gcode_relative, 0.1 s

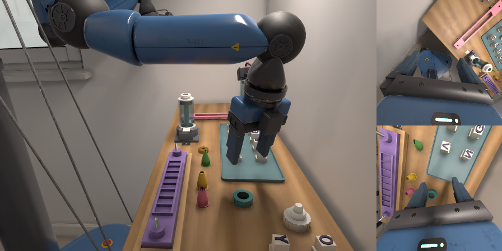R 427 -378 76, -1 26 -97, 100 2 0, 61. L 402 171 218, 18 -6 -98, 18 -98 10, 94. Base. Camera 170 -747 312, 31 88 -37, 93 -35 -5

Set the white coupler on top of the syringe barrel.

T1 G91 G1 X2.2 Y-24.7 Z-3.0 A-2.8 B-0.2 C0.7 S61.5
